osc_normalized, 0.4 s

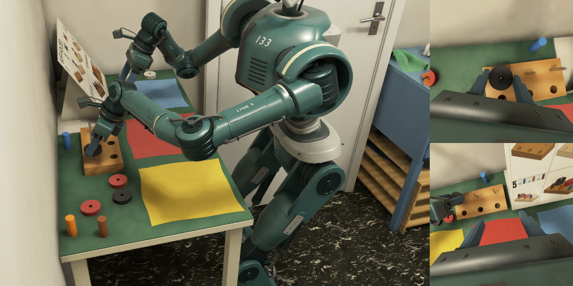R 449 -241 965, 49 0 -87, 0 -100 0, 75. L 572 -68 859, 47 -18 -87, -34 -94 1, 51. Base. Camera 572 1035 1583, -27 -79 -55, -95 30 4

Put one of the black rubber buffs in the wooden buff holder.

[0.000, 0.000, 0.000, 0.000, 0.000, 0.000, -0.36, 0.001, 0.000, -0.061, 0.000, 0.000, 0.000, 0.13, 0.000, 0.000, 0.000]
